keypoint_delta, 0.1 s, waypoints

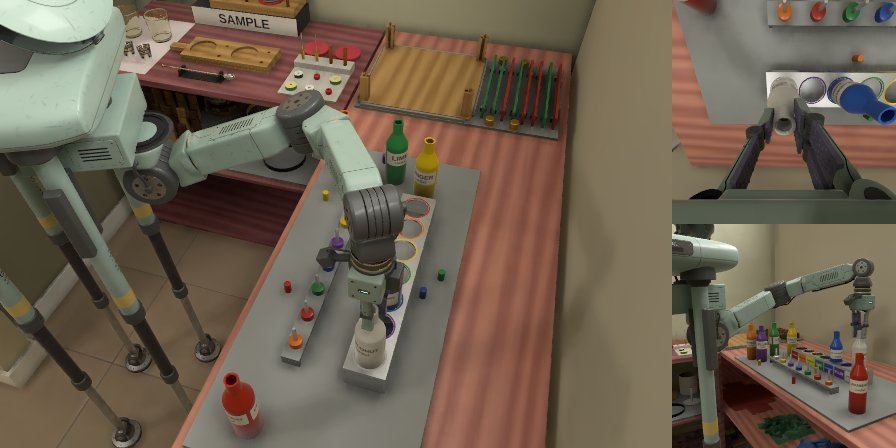R 31 768 490, 0 100 0, 31 0 95, 24. Base. Camera 981, -3 74 67, 100 4 0

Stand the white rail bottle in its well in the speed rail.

R501508500506500523492500478 B501500500
